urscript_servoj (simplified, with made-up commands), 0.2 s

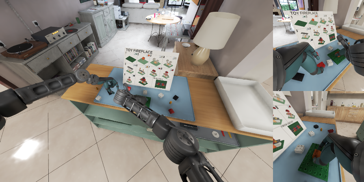R joints 69 -16 -82 47 23 -109 159, 621 55 30, 52 -4 -85, -4 -100 2, 19, tips 17 25 124, 16 71 125, 7 45 63, -10 43 56. L joints 99 61 -111 88 133 -39 -5, 602 250 117, -19 -52 -83, -94 34 0, 18, tips 15 -24 124, 16 -70 125, 6 -43 74, -10 -40 65. Torso joints 339. Base. Camera 234 16 617, 61 13 -78, 21 -98 0
right: servoj([1.1977, -0.2800, -1.4383, 0.8177, 0.4028, -1.9035, 2.7753])
right: rq_move(205)
right: set_thumb([0.017, 0.025, 0.124])
right: set_index([0.016, 0.071, 0.125])
right: set_middle([0.007, 0.045, 0.063])
right: set_ring([-0.010, 0.043, 0.056])
left: servoj([1.7249, 1.0627, -1.9434, 1.5285, 2.3193, -0.6798, -0.0833])
left: rq_move(207)
left: set_thumb([0.015, -0.024, 0.124])
left: set_index([0.016, -0.070, 0.125])
left: set_middle([0.006, -0.043, 0.074])
left: set_ring([-0.010, -0.040, 0.065])
set_torso([0.339])
set_base([0.000, 0.000, 0.0000])

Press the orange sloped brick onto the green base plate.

right: servoj([1.2030, -0.2761, -1.4335, 0.8279, 0.4048, -1.9125, 2.7726])
right: rq_move(153)
right: set_thumb([0.016, 0.010, 0.124])
right: set_index([0.015, 0.084, 0.125])
right: set_middle([0.007, 0.044, 0.069])
right: set_ring([-0.010, 0.042, 0.061])
left: servoj([1.7279, 1.0145, -1.9636, 1.5221, 2.3118, -0.6443, -0.0656])
left: rq_move(188)
left: set_thumb([0.015, -0.018, 0.124])
left: set_index([0.015, -0.074, 0.125])
left: set_middle([0.006, -0.044, 0.075])
left: set_ring([-0.010, -0.040, 0.067])
